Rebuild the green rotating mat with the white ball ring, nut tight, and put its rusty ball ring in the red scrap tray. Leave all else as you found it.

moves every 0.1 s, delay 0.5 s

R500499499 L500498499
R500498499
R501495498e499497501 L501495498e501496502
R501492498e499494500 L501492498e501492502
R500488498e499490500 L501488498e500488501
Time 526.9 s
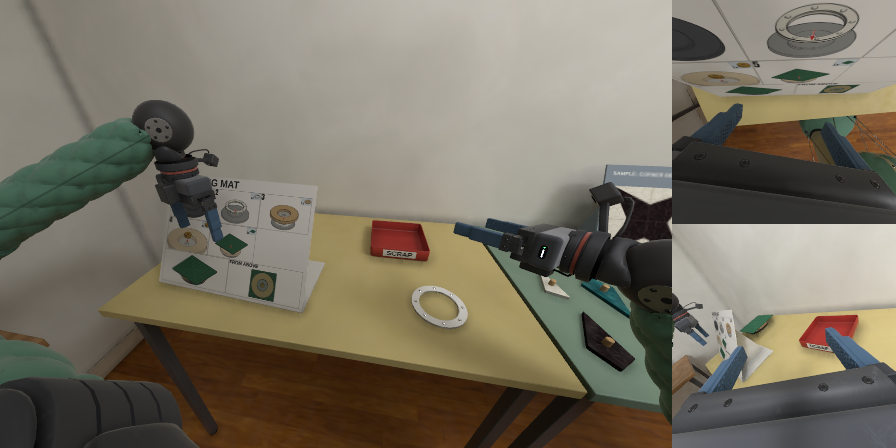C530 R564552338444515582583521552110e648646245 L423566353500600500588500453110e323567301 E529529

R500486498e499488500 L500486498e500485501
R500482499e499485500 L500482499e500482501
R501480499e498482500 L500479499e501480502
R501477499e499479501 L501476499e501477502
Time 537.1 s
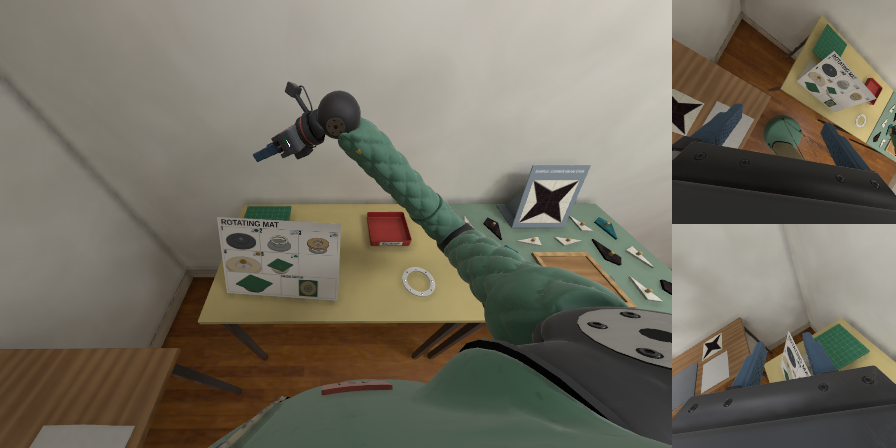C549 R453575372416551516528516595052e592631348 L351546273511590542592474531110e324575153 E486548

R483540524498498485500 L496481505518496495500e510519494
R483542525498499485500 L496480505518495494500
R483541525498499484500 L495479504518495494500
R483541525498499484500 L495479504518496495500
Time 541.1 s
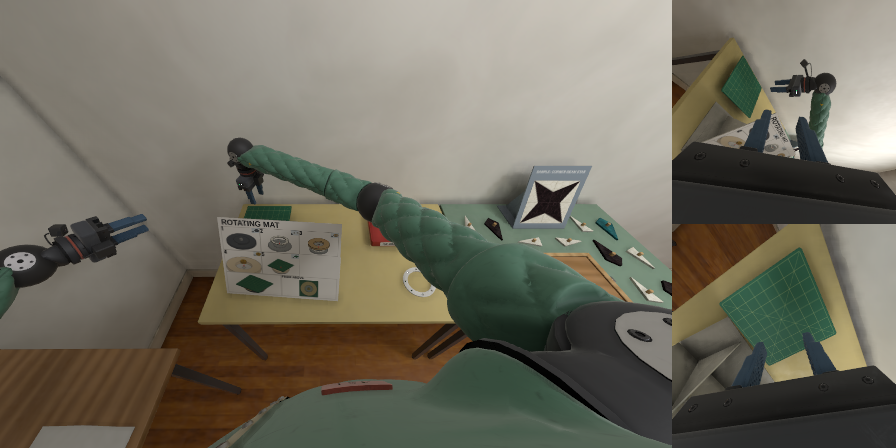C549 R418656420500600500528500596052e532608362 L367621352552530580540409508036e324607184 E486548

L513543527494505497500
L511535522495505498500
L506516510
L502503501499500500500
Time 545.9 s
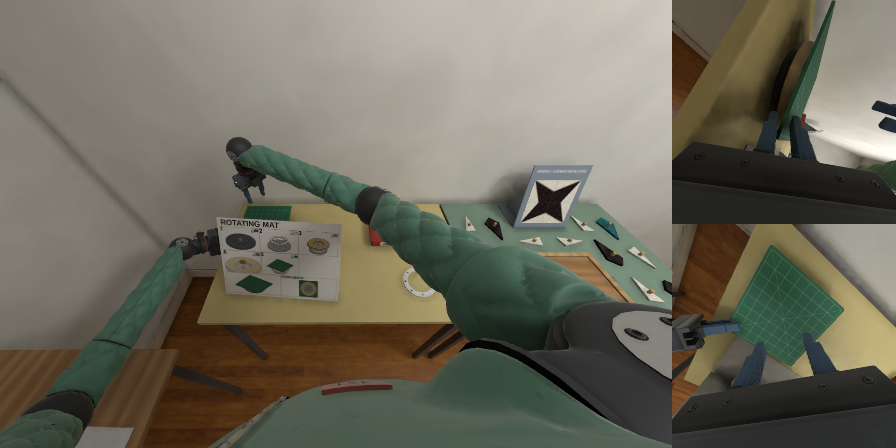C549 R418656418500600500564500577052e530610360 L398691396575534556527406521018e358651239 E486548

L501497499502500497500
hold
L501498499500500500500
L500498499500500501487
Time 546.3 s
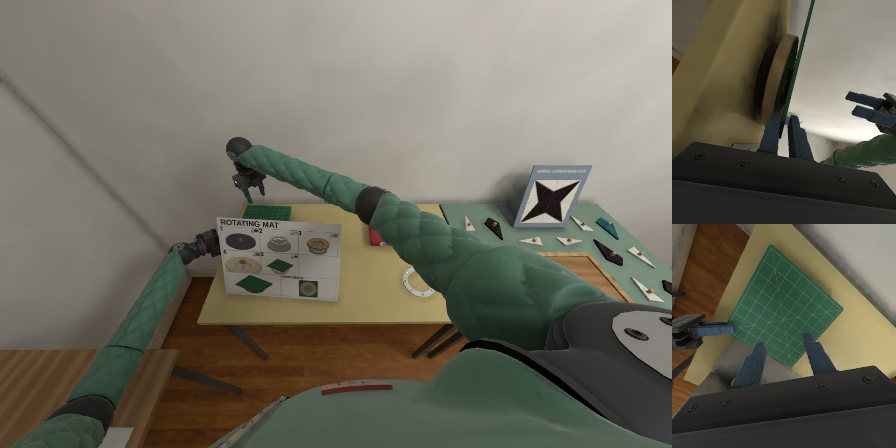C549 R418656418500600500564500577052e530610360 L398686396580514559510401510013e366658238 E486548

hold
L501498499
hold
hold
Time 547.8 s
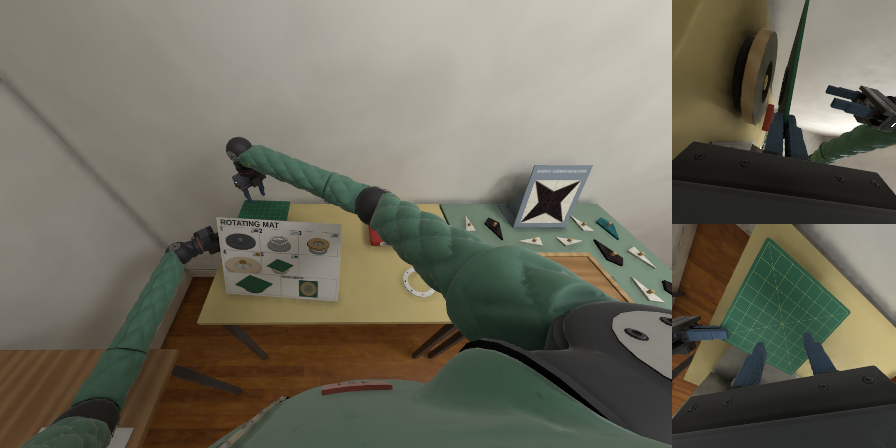C549 R417656418500600500564500577052e530610360 L396677395580505560504400503005e368660237 E486548

L449502498501492500500
L450503498501493499500
L451503498501493499500e496493515
L450503498501492499500e495492516
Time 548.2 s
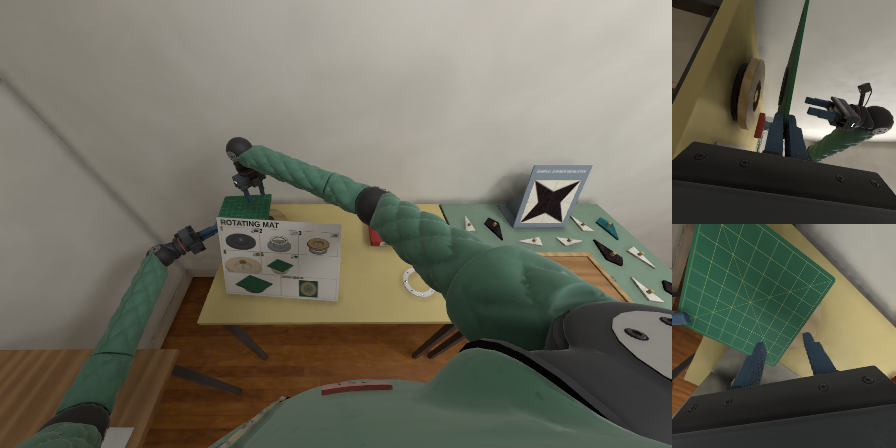C549 R417656418500600500564500577052e530610360 L377675395574501567500400501005e366658235 E486548

L449502498502492500500e495492518
L455502498502493500500
L472501498
L490498499
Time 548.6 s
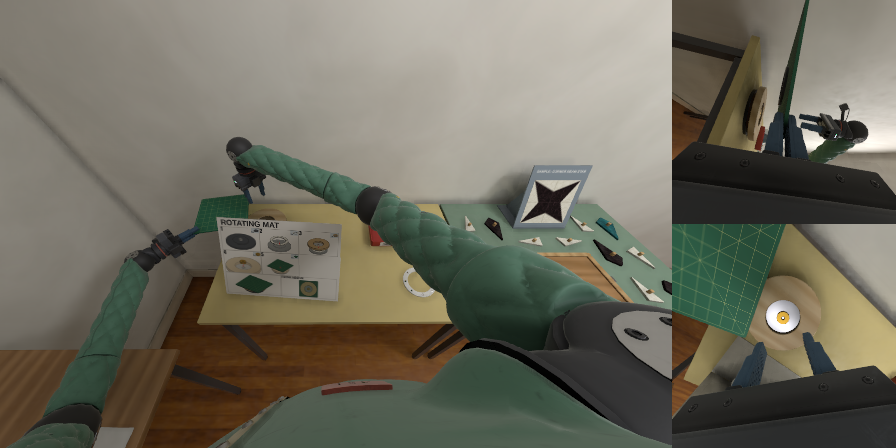C549 R418656418500600500564500577052e531610360 L355678394566501575500400501005e363656234 E486548

hold
hold
L502497499502499499500
R501498499 L501497499
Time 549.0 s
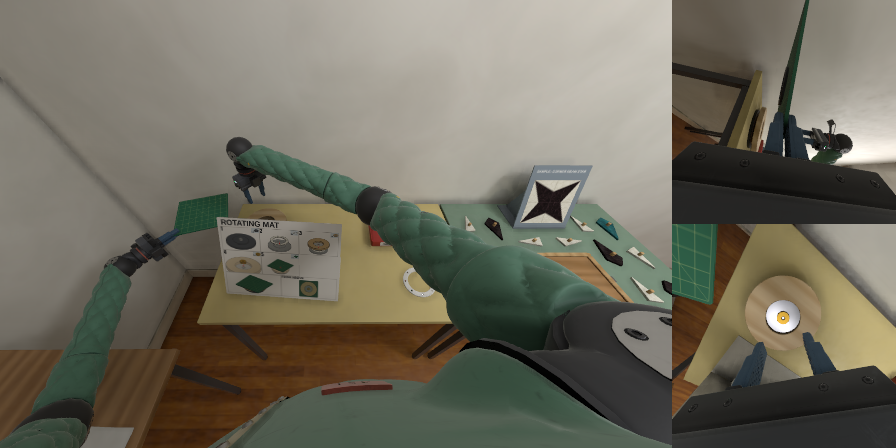C549 R418656418500600500564500577052e531610360 L334680393557501582501400501005e360653236 E486548

hold
hold
hold
hold
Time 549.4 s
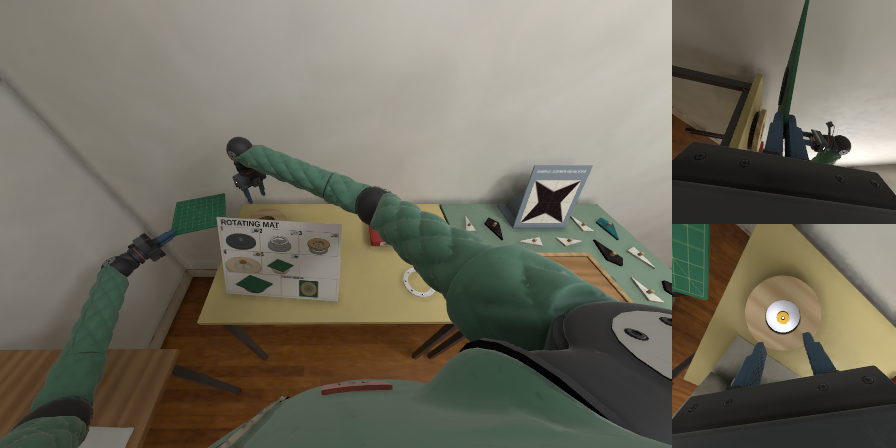C549 R418656418500600500564500577052e531610360 L333680393557501582501400501005e359653237 E486548

L501496499
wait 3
Re491494501
Re496481508
Re499471513
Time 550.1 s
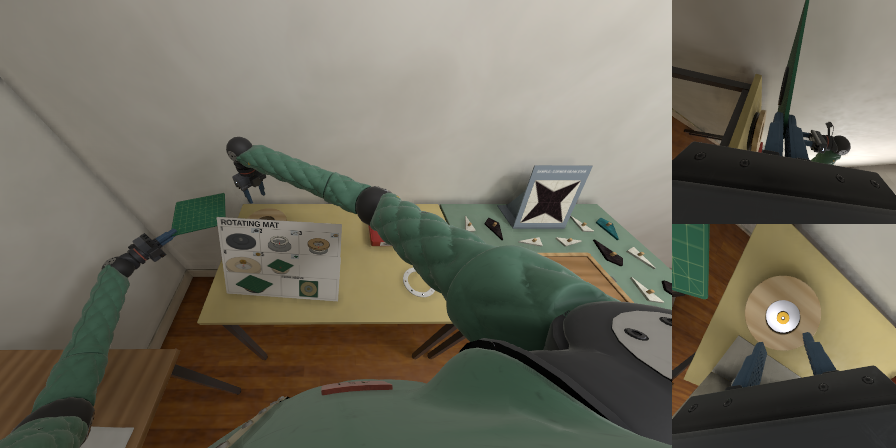C549 R418656418500600500564500577052e531610360 L333680393557500582500400500005e360653237 E486548

Re498466514
Re495465513
Re494465511
R501497499500500501500e492468509
Re491467508
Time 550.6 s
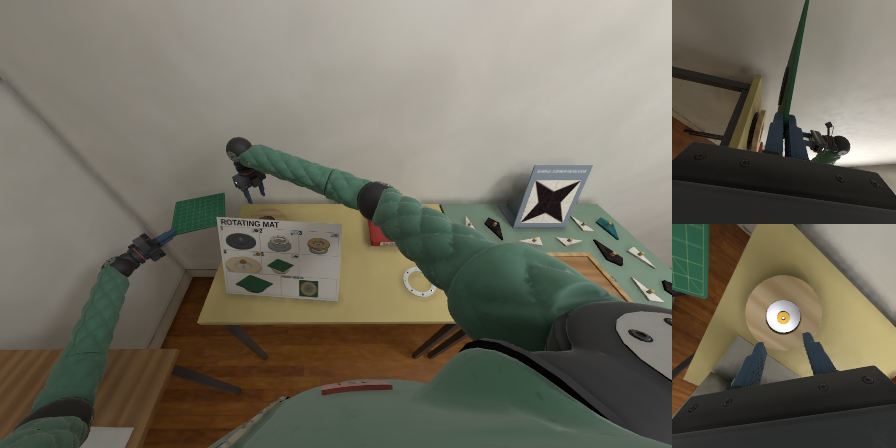C549 R418656418500600500564500577052e532607362 L333680393557500582500400500005e360653237 E486548

Re488467507
Re486468505
Re485470503
Re482470502
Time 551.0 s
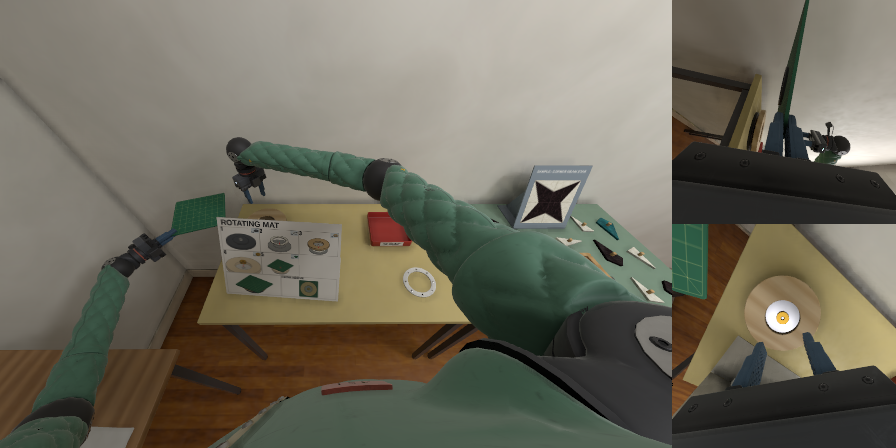C549 R418656418500600500564499577052e535593368 L333680393557500582500400500005e360653237 E486548

Re479470501
Re479474499
hold
hold
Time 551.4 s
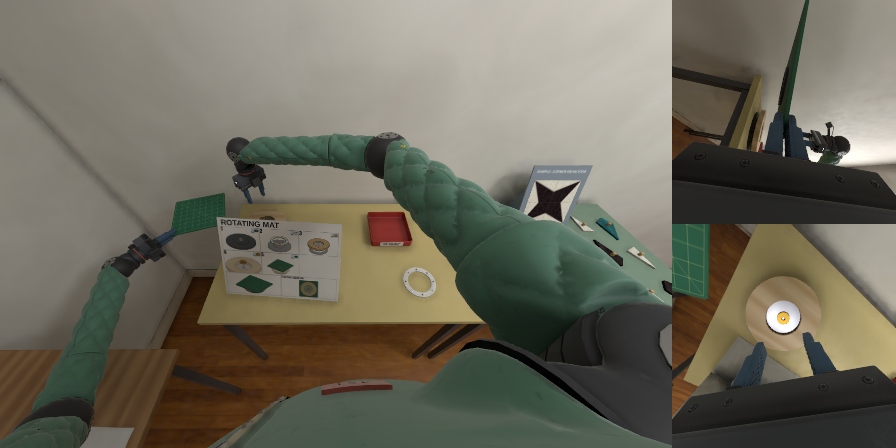C549 R418656418500600500564500577052e535577373 L333680393557500582500400500005e360653237 E486548

R503499499
hold
hold
R502517497500508500500
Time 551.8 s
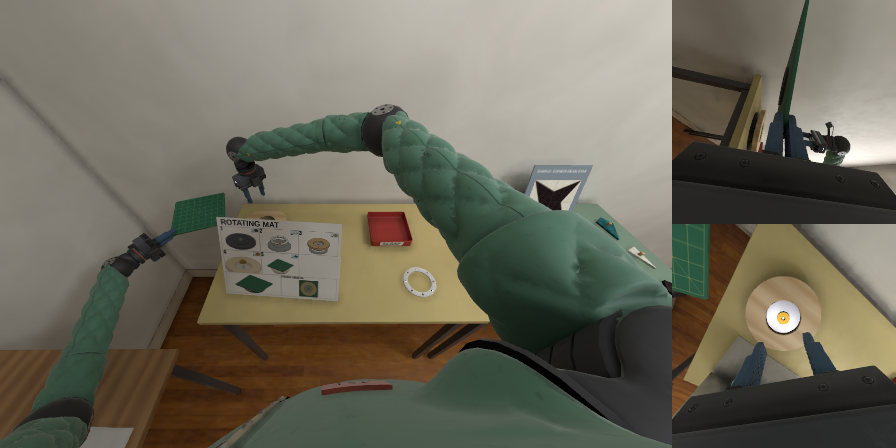C549 R418655418500600501564500577052e532561374 L333680393557500582500400500005e360653237 E486548

R502535496500515500500
R502544496500518500500 L501497499
R502542497500519500500e478530491
R503541496500519500500
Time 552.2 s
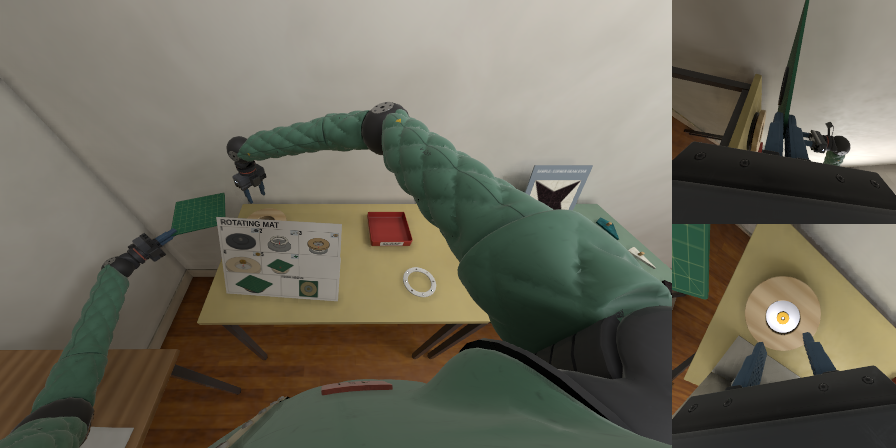C549 R418655418500600500564500577052e532560374 L333680393557500582500400500005e360653237 E486548

R503537496501521500500
R503522497501532500500
R502507498500546500500
R501498499500552500500
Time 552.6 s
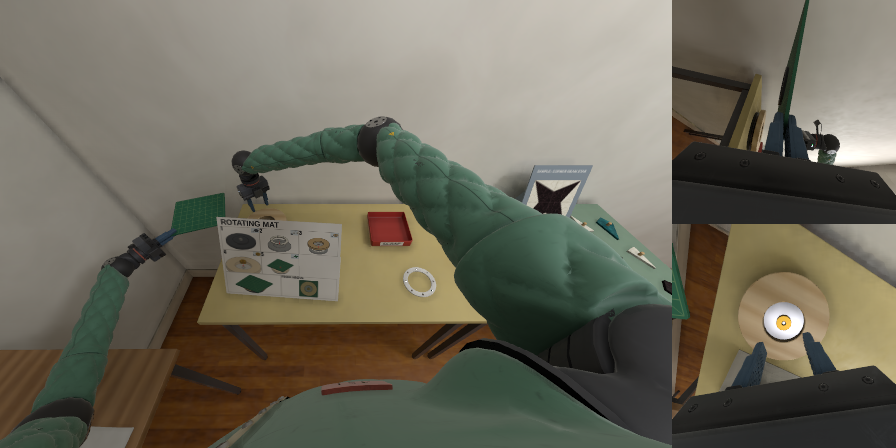C549 R418670418500600500579500561052e530568373 L333680393557500582500400500005e360653237 E486548

R501498499501552500500
R501498499501553500500
R501498499500554500500
R501498499500554500500
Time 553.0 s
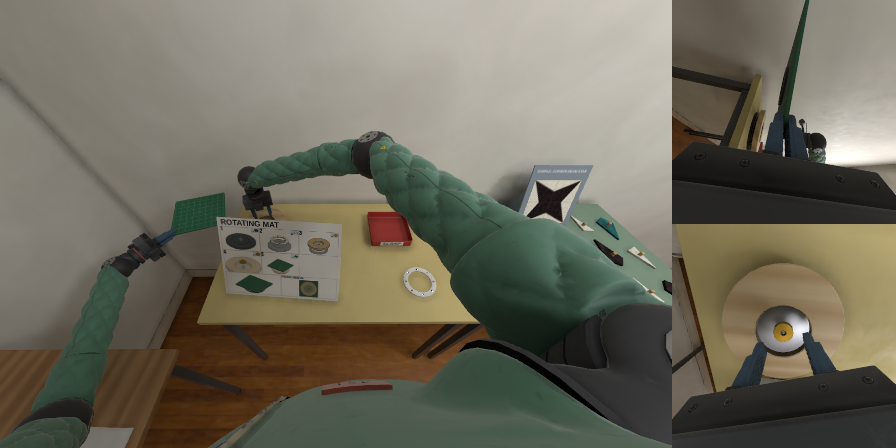C549 R419684416500600500597500523052e527575371 L333680393557500582500400500005e360653236 E486548

R501498499500553500500
R501497499500552500500
R501497499500548500500e487504495
R502498499501530500500
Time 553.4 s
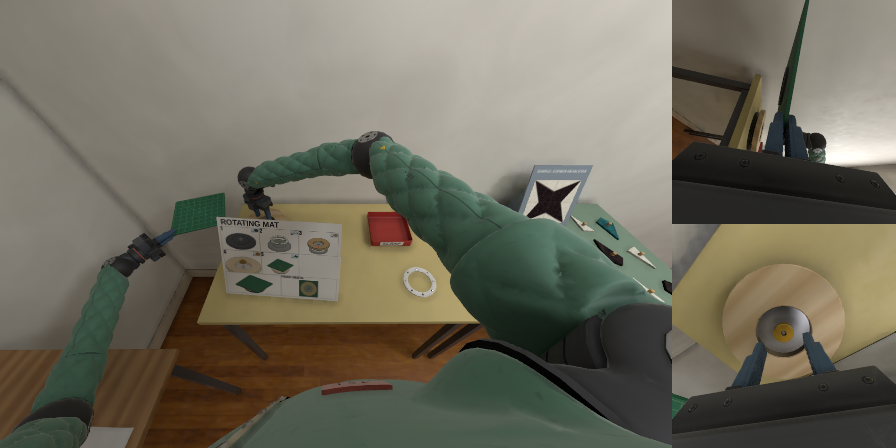C549 R419684417500600500585500447052e527575371 L333680393557500582500400500005e360653237 E486548

R501498499500512500500
hold
R501498499500501500500
hold
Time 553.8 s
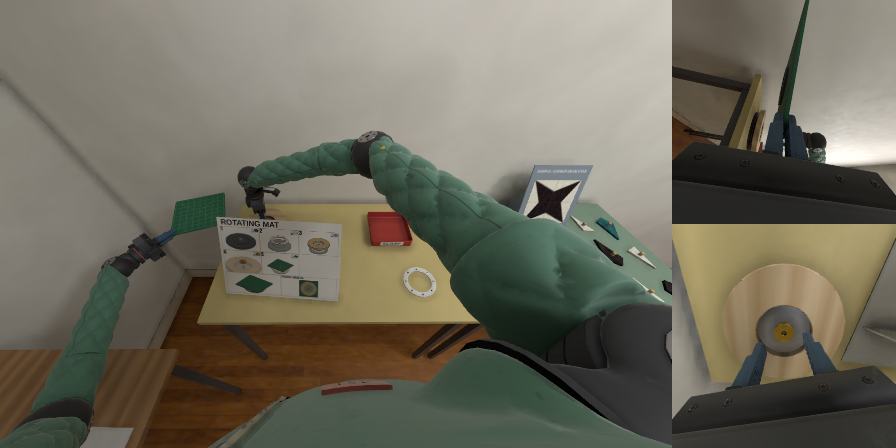C549 R419683417500600499522499403052e526575371 L333680393557500582500400500005e360653237 E486548

hold
R502510498500503500500
R502522498500505500500
R501525498500504500500
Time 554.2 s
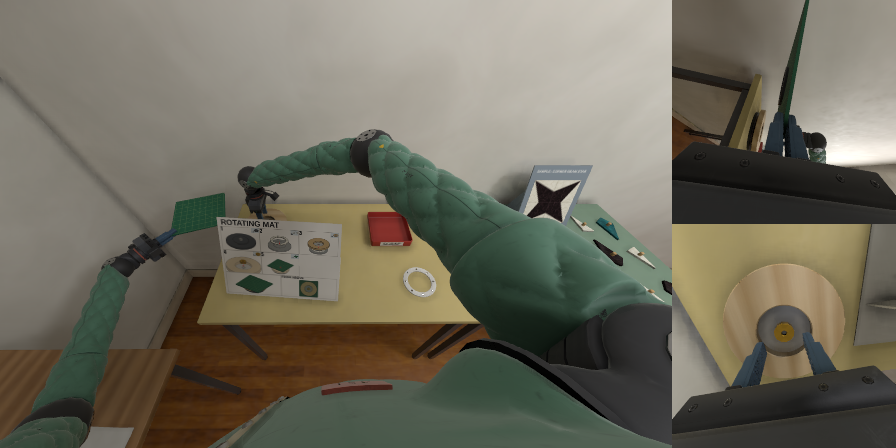C549 R419684417500600500503500400052e526574371 L333680393557500582500400500005e360653237 E486548

R501519500
R502511499
R502502499501500501500
hold
hold
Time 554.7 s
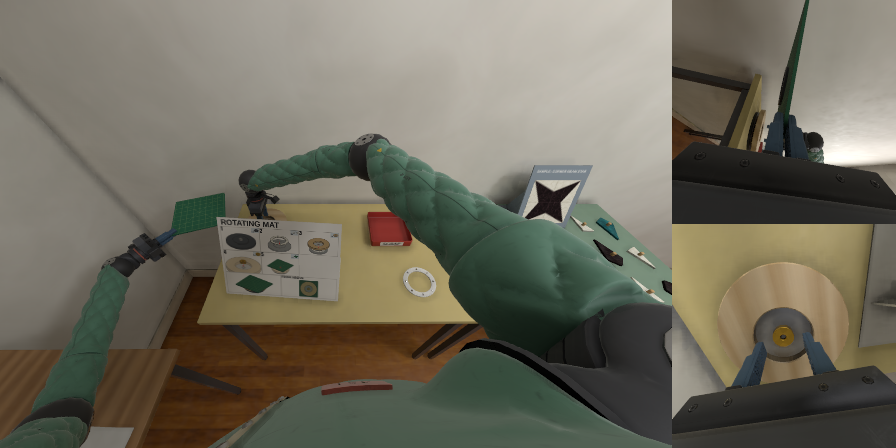C549 R419689416501600499499499400052e524578370 L333680393557500582500400500005e360653237 E486548

R501498499
hold
hold
hold
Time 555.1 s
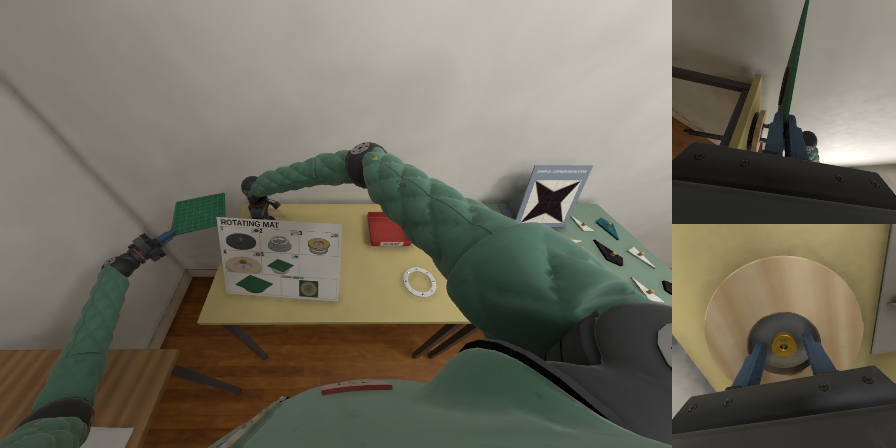C549 R419695416500600500498500400052e523581368 L334680393557500582500400500005e360653237 E486548

R501498499500500500460
R502498499500500500460
R501498499500500500460
R501498499500500500490
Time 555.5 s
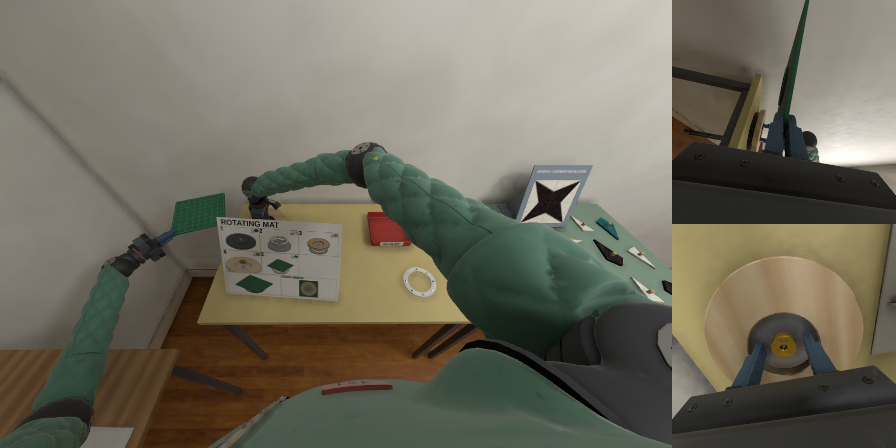C549 R419695416500600500498500400052e523582369 L333680393557500582500400500005e360653237 E486548

R501498499500500500490
R502499499500500500490
R502500499500496500500
R502500499500477500500
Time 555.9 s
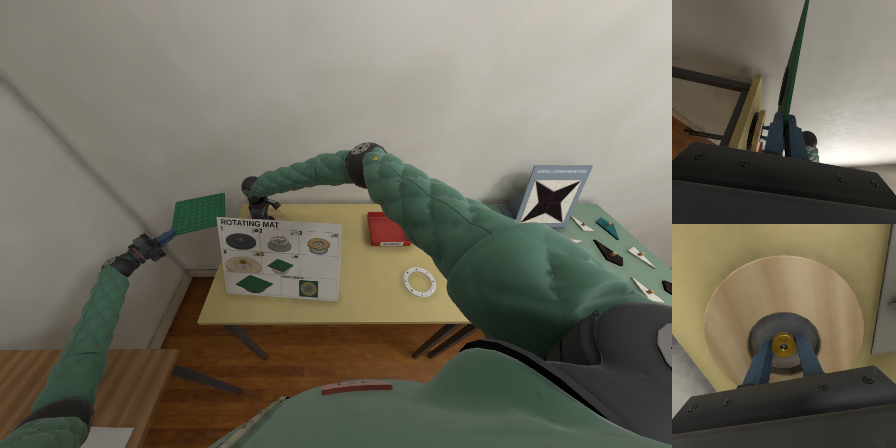C549 R419695416500600500498500400033e523582369 L333680393557500582500400500005e360653237 E486548

R501500499500457500500
R501500499500447500500
R501500499500444500500
R502500499500444500500
R502500499500445500500
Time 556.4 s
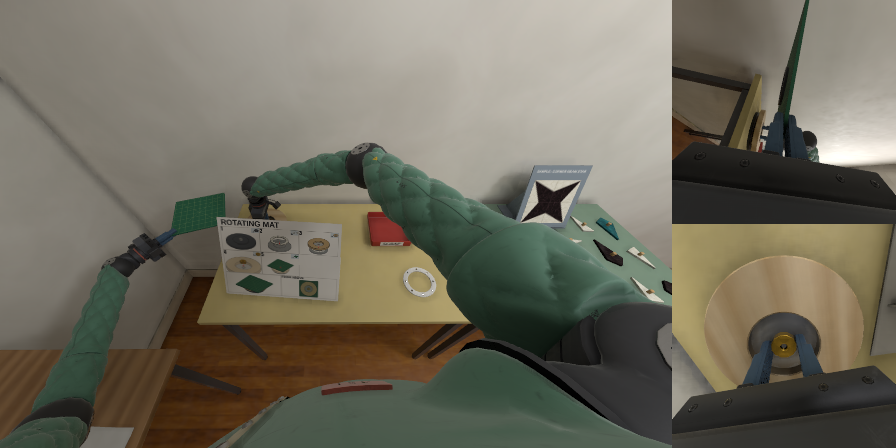C549 R419695417500600500511500401033e523582369 L333680393557500582500400500005e360653237 E486548

R502500499500445500500
R501500499500445500500
R501499499500445500500
R501499499500445500500
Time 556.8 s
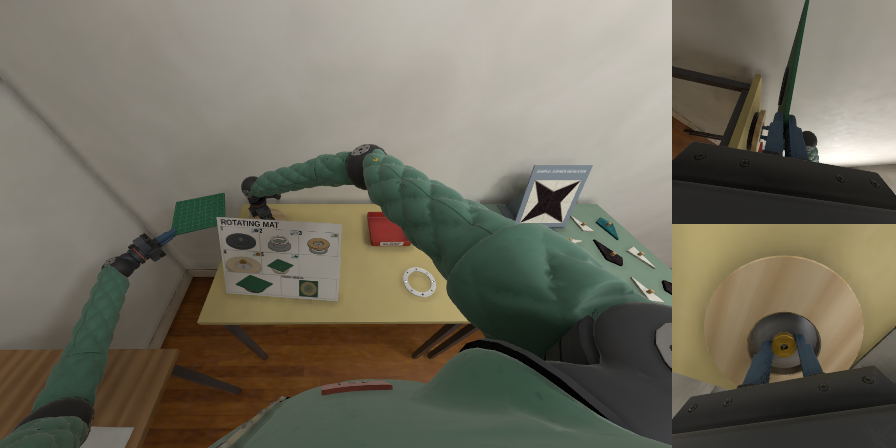C549 R419695417500600500579500439033e523583369 L333680394557500582500400500005e360653237 E486548

R502499499500444500500
R502498499500445500500e487506495
R502498499500445500500
R501498499500444500500
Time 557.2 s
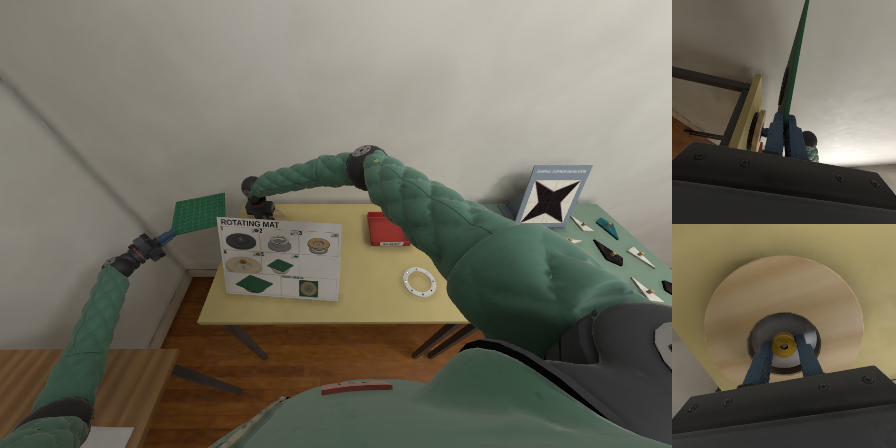C549 R419695417500600500600500504033e523583368 L333680394557500582500400500005e360653237 E486548

R501498499500446500500
R501498499500446500500
R501498499500446500500
R501498499500445500500
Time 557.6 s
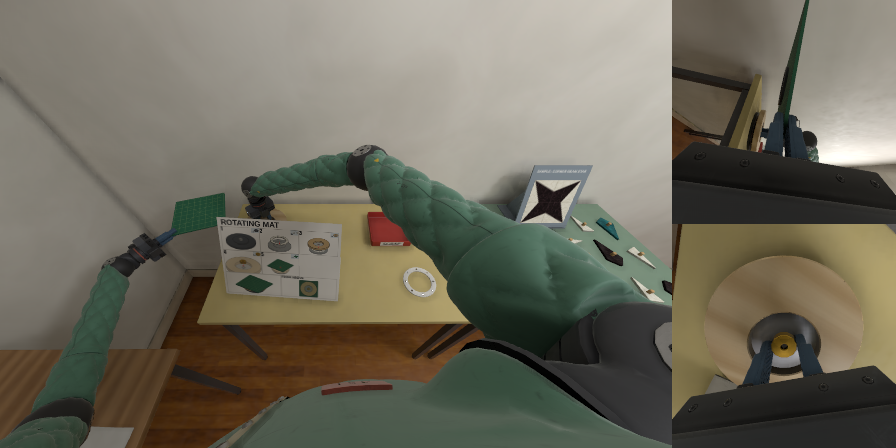C549 R419695417500600500564500576033e524583368 L333680393557500582500400500005e360653237 E486548

R501498499500446500500
R502498499500446500500
R502498499500446500500
R502498499500446500500
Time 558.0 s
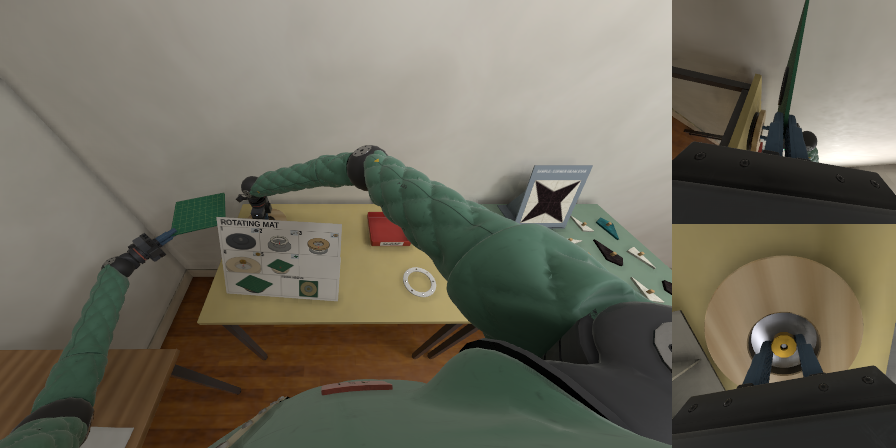C549 R419694416500600500488500599033e524583368 L333680393557500582500400500005e360653237 E486548

R501498499500446500500
R501498499500446500500
R501498499500445500500
R501498499500445500500e486506494
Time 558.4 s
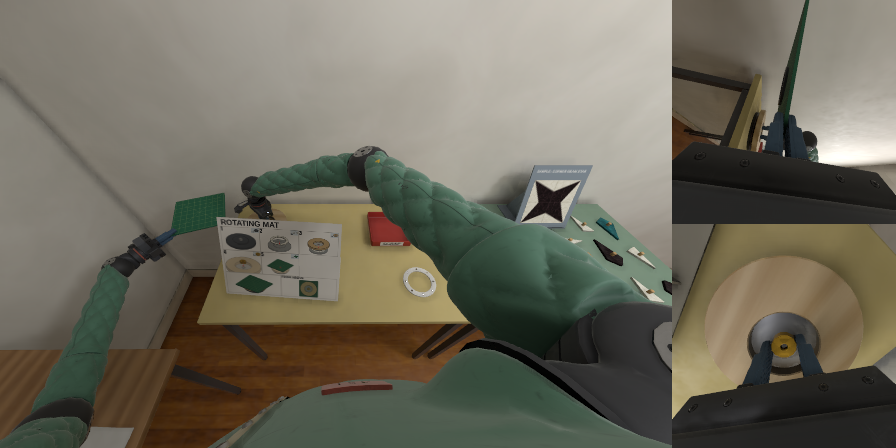C549 R419694416500600500420500560033e524584368 L333680393557500582500400500005e360653237 E486548

R502498499500445500500
R502498499500449500510
R502498499500467500500
hold
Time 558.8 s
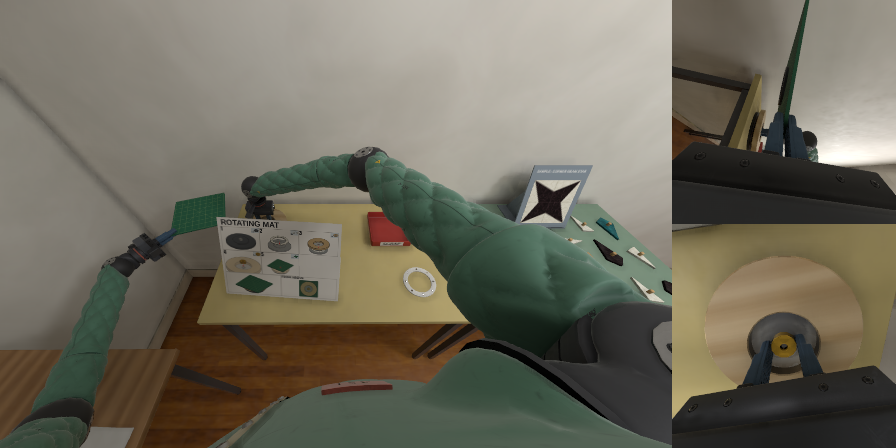C549 R419694416500600500403500474033e524585368 L333680393557500582500400500005e360653237 E486548

R501498499
hold
hold
hold
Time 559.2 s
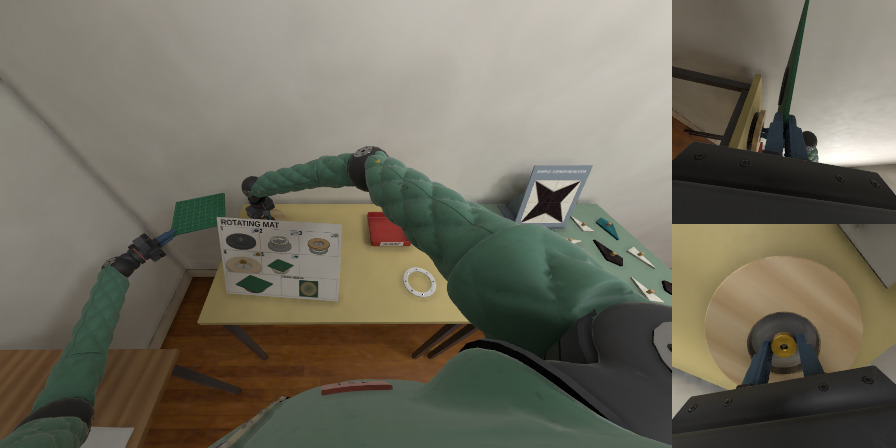C549 R419695417500600500439500421043e524584368 L333680393557500582500400500005e360653237 E486548

R501498499500523500500
R501498499500546500500
R501498499500554500500
R502498499500555500500
R502498499500555500500
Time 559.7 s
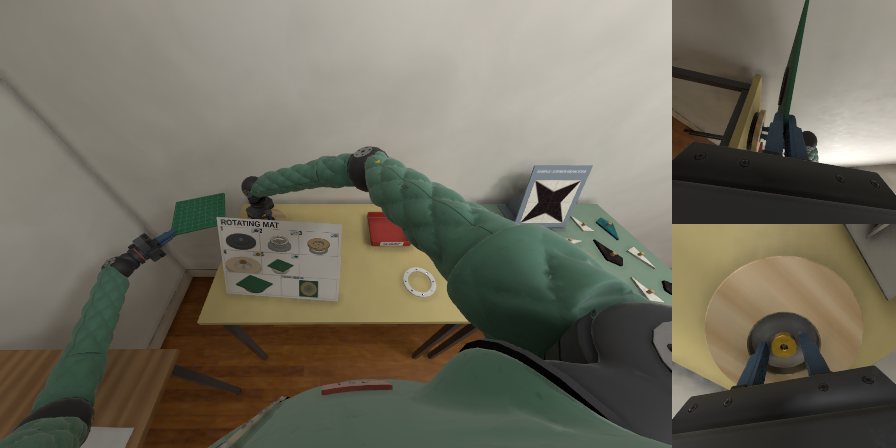C549 R419695416500600500443500418043e524584368 L333680393557500582500400500005e360653237 E486548

R502498499501554500500
R501498499501555500500e485505495
R501498499500556500500
R501497499500556501500
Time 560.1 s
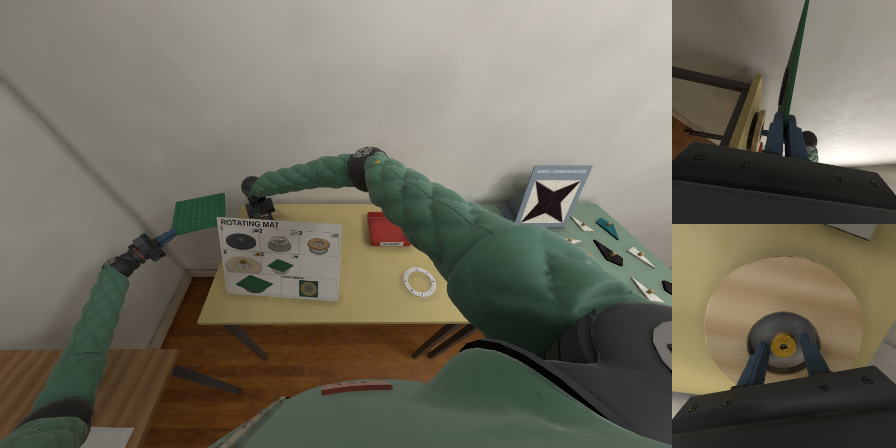C549 R419695416500600500405500468043e524584368 L333680393557500582500400500005e360653237 E486548

R501498499500556500500
R501498499500555500500
R501498499500554500500
R502498499501555500500
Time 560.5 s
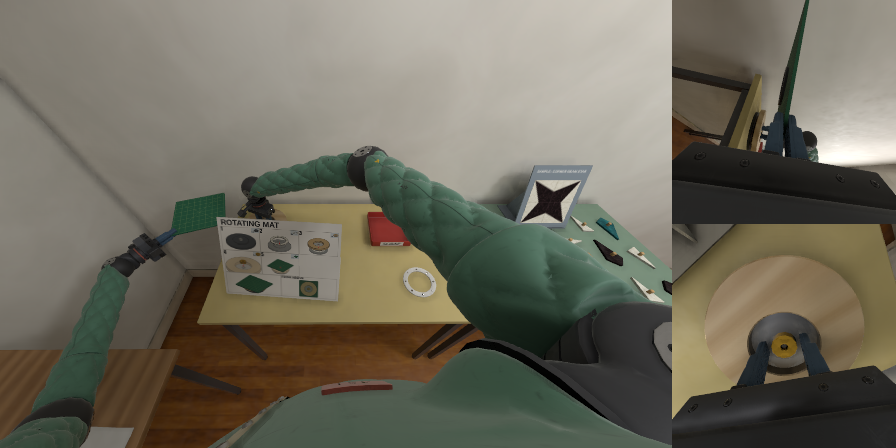C549 R419695416500600500412500547043e524584368 L333680393557500582500400500005e360653237 E486548

R501498499501554500500
R501498499500555500500
R501498499500556501500e486506495
R501498499500555500500
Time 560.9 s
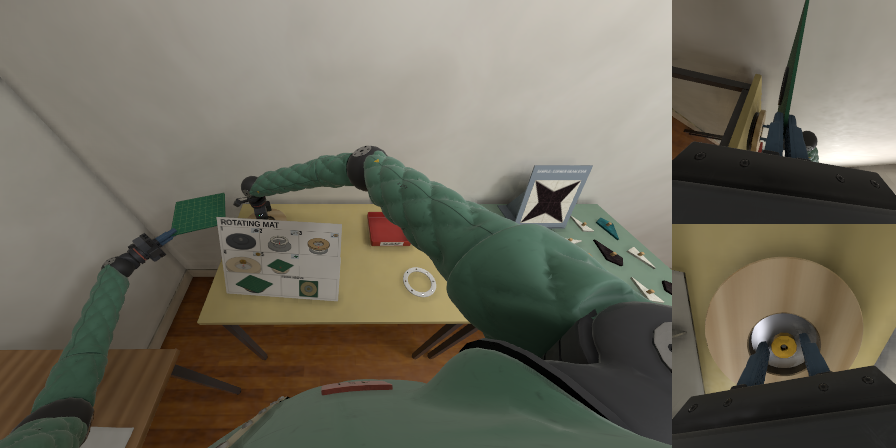C549 R419694416500600500476500597043e524584368 L333680393557500582500400500005e360653237 E486548

R501497499500555500500
R501499498500555500500
R502498499501556500500
R501498499501555500500
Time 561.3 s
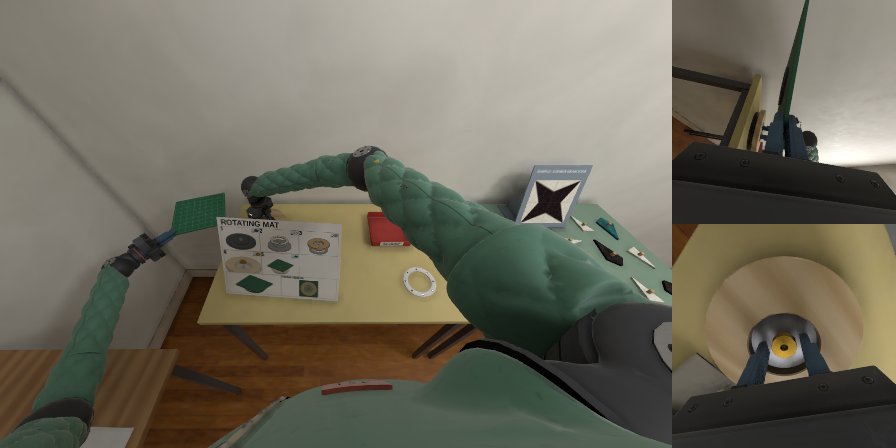C549 R419695416500600500554500584043e524584368 L333680393557500582500400500005e360653237 E486548

R501498499500555500500
R501498499500555500500
R501498499500554500500
R501498499500553500500
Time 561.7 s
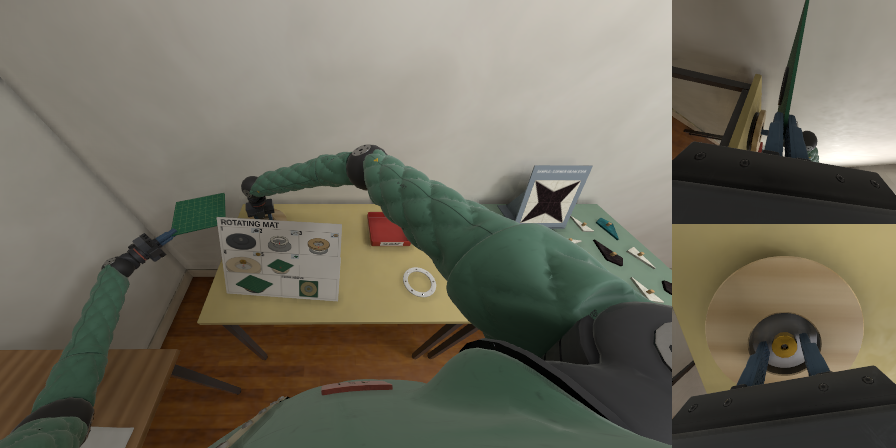C549 R418695417500600500599500517043e523583368 L333680393557500582500400500005e360653237 E486548

R502498499500554500500e487506494
R502498499500555500500
R501497499500552500500
R501498499500532500500
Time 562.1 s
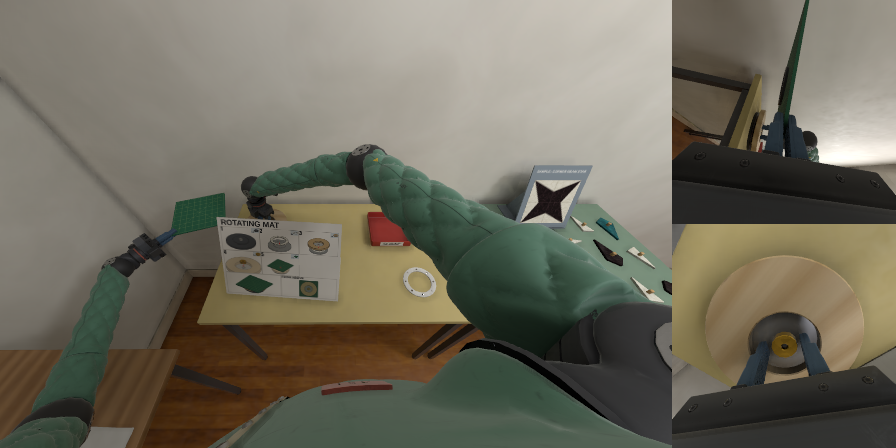C549 R418694417500600500579500439043e523583368 L333680393557500582500400500005e360653237 E486548

hold
hold
R502498499501500500460
R502498499501500500460
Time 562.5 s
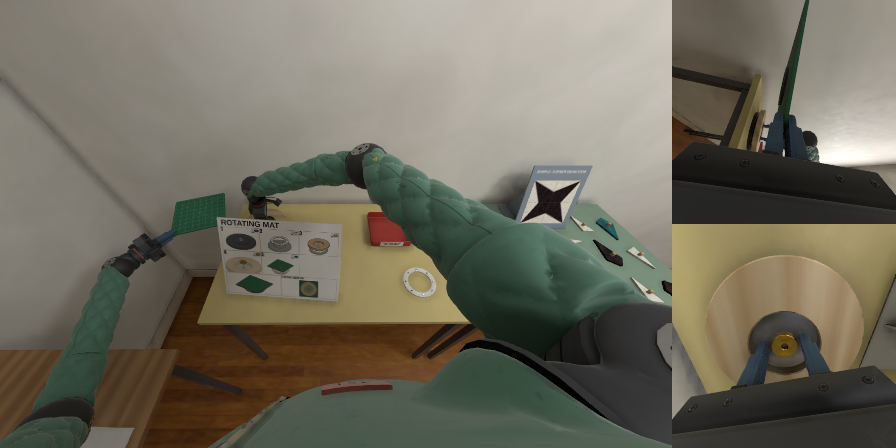C549 R419695417500600500511500401043e523582368 L333680393557500582500400500005e360653237 E486548

R501498499500500500461
hold
R501498499500496500500
R501498499500477500500
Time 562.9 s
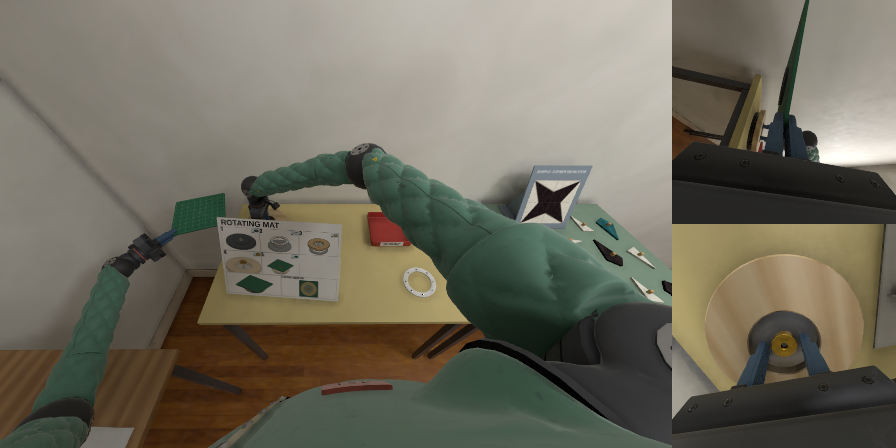C549 R418695417500600500491500400043e523582368 L333680393557500582500400500005e360653237 E486548

R501498499500456500500
R501498499500446500500
R501498499500445500500
R501498499500446500500
